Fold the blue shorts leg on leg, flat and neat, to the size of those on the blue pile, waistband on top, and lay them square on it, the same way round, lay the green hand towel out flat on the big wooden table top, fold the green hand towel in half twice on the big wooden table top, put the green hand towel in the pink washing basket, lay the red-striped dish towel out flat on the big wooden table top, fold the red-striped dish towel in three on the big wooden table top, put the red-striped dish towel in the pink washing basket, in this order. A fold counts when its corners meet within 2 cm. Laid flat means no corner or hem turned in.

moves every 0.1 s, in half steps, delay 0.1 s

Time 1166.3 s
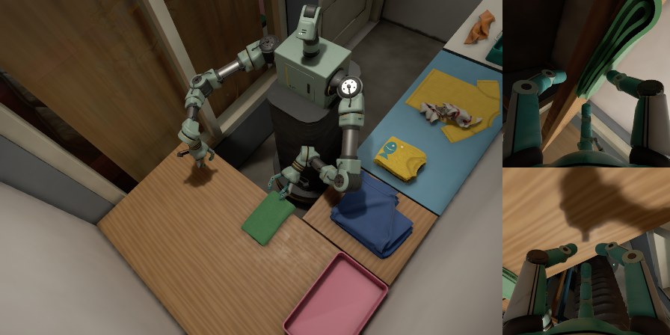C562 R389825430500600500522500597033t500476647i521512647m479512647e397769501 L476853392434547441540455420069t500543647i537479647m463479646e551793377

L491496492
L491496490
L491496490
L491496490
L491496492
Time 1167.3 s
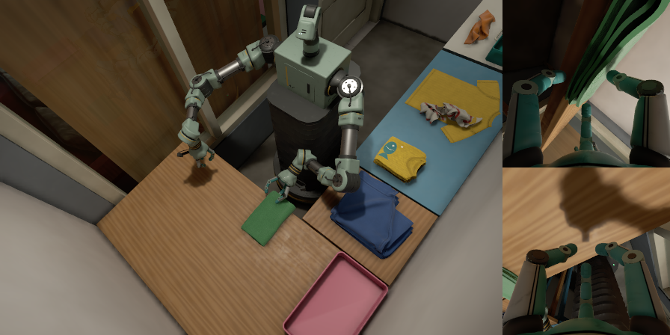C562 R389825430500600500522500597033t500476647i521512647m479512647e397769501 L472853388434547441540456420069t500543647i537479647m463479646e549790376

L491496490
L493494493
L495492495
L498490498
L500488500
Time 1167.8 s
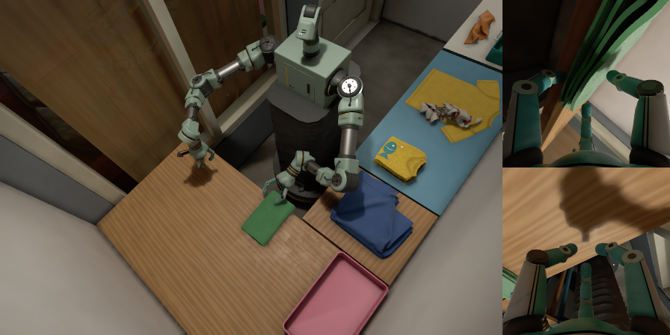C562 R389825430500600500522500597033t500476647i521512647m479512647e397769501 L470852386434547441540456420069t500543647i537479647m463479646e548789376

L502484502e495486495
L504484503
L504484503
L502488502
L502490502
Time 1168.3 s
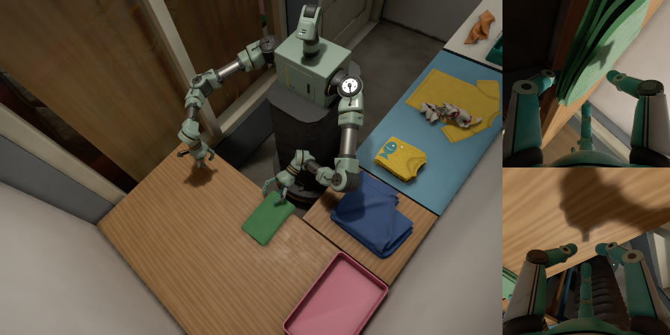C562 R389825430500600500522500597033t500476647i521512647m479512647e397769501 L470849386434547441540456420069t500543647i537479647m463479646e548787375

hold
hold
hold
L502496502500502500500t500495500i496502500m504502500
L504498503
L503498505t500495500i496502500m504502500
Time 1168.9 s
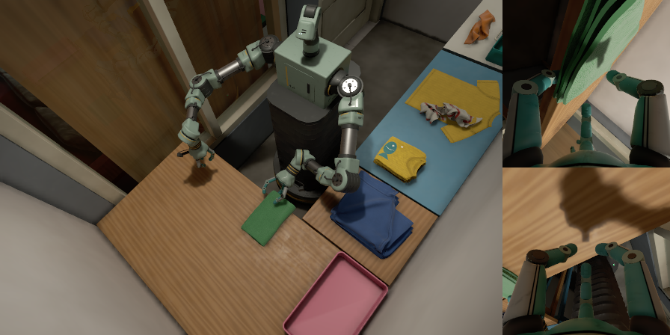C562 R389825430500600500522500597033t500476647i521512647m479512647e397769501 L470849386434547441540456420066t500541647i535480647m464479646e549787375

L503500505t500495500i496502500m504502500
L503500505t500495500i496503500m504502500
L504500503t500495500i496503500m504503500
L506500503t500495500i496503500m504503500
L506500503t500495500i496502500m504502500
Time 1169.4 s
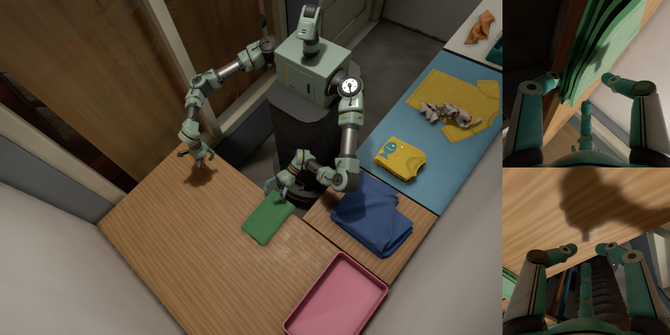C562 R389825430500600500522500597033t500476647i521512647m479512647e397769501 L470849387434547441540456420052t500533647i530483647m470483646e549787375

L505500505t500495500i496502500m504502500
L503500505t500495500i496502500m504502500
L503500505t500495500i496502500m504502500
L504500503t500495500i496502500m504502500
L504500503t500495500i496502500m504502500
